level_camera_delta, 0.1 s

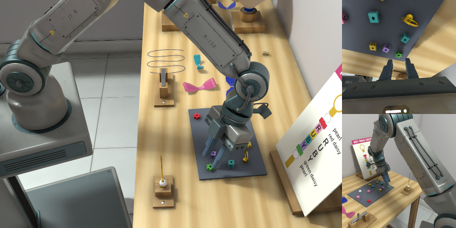R 85 750 603, -35 92 -18, 48 1 -88, 31. Camera 798, -2 70 71, 100 2 0

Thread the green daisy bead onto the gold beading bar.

R499516499
